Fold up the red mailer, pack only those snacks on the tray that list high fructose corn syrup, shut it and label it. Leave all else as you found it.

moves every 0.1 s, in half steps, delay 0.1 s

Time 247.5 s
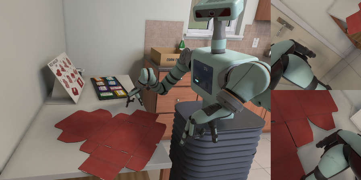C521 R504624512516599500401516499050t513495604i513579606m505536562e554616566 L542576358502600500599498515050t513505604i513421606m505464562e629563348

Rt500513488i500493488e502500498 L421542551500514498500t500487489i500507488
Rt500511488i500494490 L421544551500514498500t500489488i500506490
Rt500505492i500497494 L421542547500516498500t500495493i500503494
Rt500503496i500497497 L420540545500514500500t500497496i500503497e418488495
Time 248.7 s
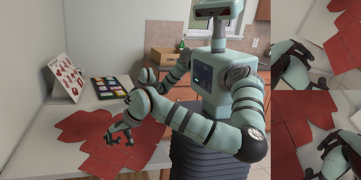C521 R504625512516599500401516499028t513512591i513567591m505536563e555616566 L488606388511599497598489481028t513489590i513433591m505464562e572575356

L421544547500514498500
L421544547498514498500
L421544549498514500500
L423544549500514500500
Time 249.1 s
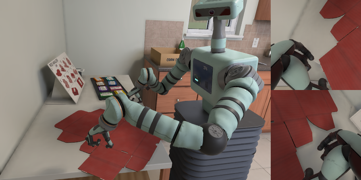C521 R504625512516599500401516499028t513512591i513567591m505536563e555616566 L470617398514599496595486471029t513489590i513432591m505464562e555580371

L423544547500514500500
L442532533498510500500
L477512515
hold
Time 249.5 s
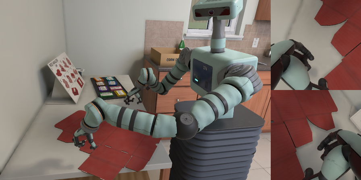C521 R504625512516599500401516499028t513512591i513567591m505536563e555616566 L457623405515599494592484464029t513489590i513432591m505464562e544579385

L504498498500500502500
hold
hold
R508524506 L504512504
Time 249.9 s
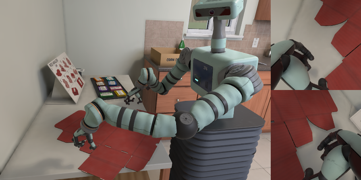C521 R504625512516599500401516499028t513512591i513567591m505536563e555616566 L457624405514599494592485464029t513489590i513432591m505464562e544579385

R519566511 L508534508
R523574509500502500500 L512548507500502500500
R520552501 L512552507
R518528497500498500500 L512546505
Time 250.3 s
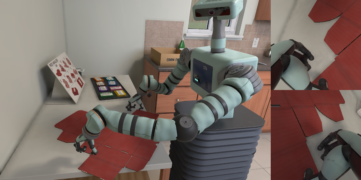C521 R508638514516599500401516500028t513511591i513567591m505536563e564618571 L459633407514599494592484463029t513489590i513432591m505464562e545584386

R516510497500496500500 L516540499
R512506503500494500500 L526526493500498500500
R505504512500490500500 L539510488500496500500
R501504518500486498500 L561506484500492498500
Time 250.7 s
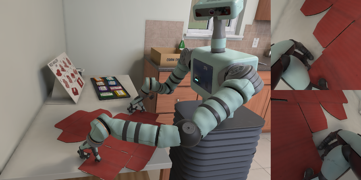C521 R509639514514599501401514495027t513511591i514566590m505536563e565616574 L464639406514599494592485464029t513489590i513432590m505464562e550588383

R497504520500486496500i499502503 L581504483500486498500i500500502
R493504520502486498500i498503503 L593504487500482498500
R493504520502486498500i498504503 L598504490500482496500i500501502
R493504520500486498500i498506503 L598506496500482496500
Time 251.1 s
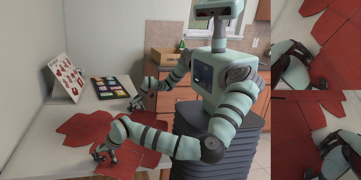C521 R508639518515599503402515484026t513511591i514564590m505536563e565613580 L483639403513599496596486476029t513489590i513431590m505464562e566592369

R491504521500486498500 L598506500500480496500
R489504521502488498500i498507504 L601506506500480494500i500501502
R487504521502488498500i497508504 L601506512500482494500e567510474
R489504519500488498500 L597506516500482496500i500501502
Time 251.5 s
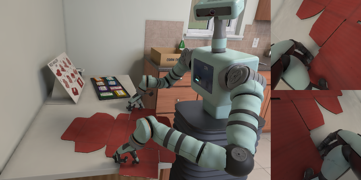C521 R506639522514599504405515474026t513511591i514564591m505536563e565609585 L504639404514599498599486490029t513489590i513432591m505464562e583594361

R491504515500490498500i497509503 L593506521500482496500
R491498511i497510503 L585506521500484494500i500501502
R490486507502498498500 L571506522500488494500
R492464502i498509502 L547498515500492496500i500502503
